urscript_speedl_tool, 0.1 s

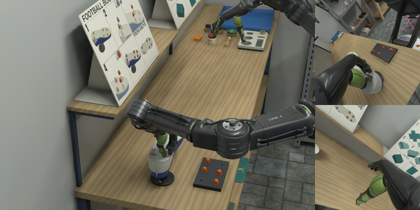R 273 712 1779, 0 100 0, -92 0 39, 96, tips 15 -12 123, 21 106 124, 4 106 125, -13 107 122, -28 104 102. L 27 932 1324, 0 100 0, -66 0 -75, 8, tips 16 -36 123, 23 -58 125, 6 -59 124, -10 -43 56, -22 -42 51. Base. Camera 1074, 0 49 87, 100 0 0

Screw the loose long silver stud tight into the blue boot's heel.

speedl(in_tool([0.003, 0.000, 0.000, 0.00, 0.00, 0.00]), a=5) # right
rq_move(0) # right
set_thumb([0.000, 0.000, 0.000]) # right
set_index([0.000, 0.000, 0.000]) # right
set_middle([0.000, 0.000, 0.000]) # right
set_ring([0.000, 0.000, 0.000]) # right
set_little([0.000, 0.000, 0.000]) # right
speedl(in_tool([0.000, 0.000, 0.000, 0.00, 0.00, 0.00]), a=5) # left
rq_move(255) # left
set_thumb([0.003, 0.051, 0.019]) # left
set_index([-0.001, -0.016, 0.005]) # left
set_middle([0.001, -0.024, 0.011]) # left
set_ring([0.000, 0.000, 0.000]) # left
set_little([0.000, 0.000, 0.000]) # left
set_base([0.000, 0.000, 0.00])
